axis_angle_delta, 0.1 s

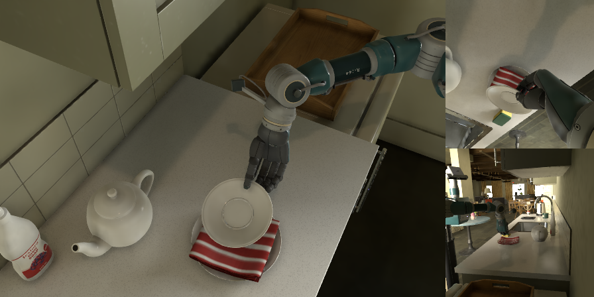R 511 -83 133, 0 90 -44, 0 -44 -90, 0, tips 16 53 121, 21 66 125, 4 66 124, -13 64 121, -27 67 109. Camera 296 398 869, 32 -56 -76, -87 -49 -1

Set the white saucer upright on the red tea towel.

position: -0.1 0.0 -0.2; rotation: 0.98 0.11 -0.19 0.2; thumb: 0.2 1.7 -1.0; index: -0.1 -1.5 -0.5; middle: 0.1 -0.5 -0.1; ring: 0.0 -0.1 0.0; little: 0.0 0.0 0.0
